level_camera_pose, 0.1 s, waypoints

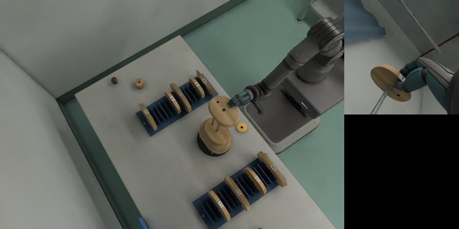R 159 920 381, -85 -5 -53, 6 -100 0, 13, tips 12 27 105, 17 52 105, 3 52 105. Base. Camera 1302, -6 93 36, 100 6 0
R540730345415495447506400500013t500500500i500500500m500500500 B500500500

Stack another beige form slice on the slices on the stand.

R540730345415496447505400500000t501518494i500490497m501493497
